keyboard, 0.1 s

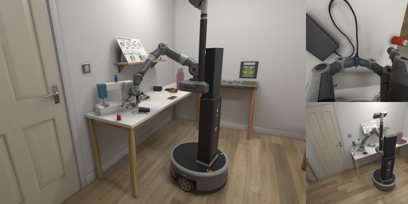R -209 463 1520, -20 96 -21, -63 -30 -72, 6, tips 0 -17 157, 30 95 176, 0 12 159, -30 102 174. Base. Camera 533, -1 27 96, 100 3 0

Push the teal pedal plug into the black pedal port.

> d3 f3 w17 k2 e1 j2 x6
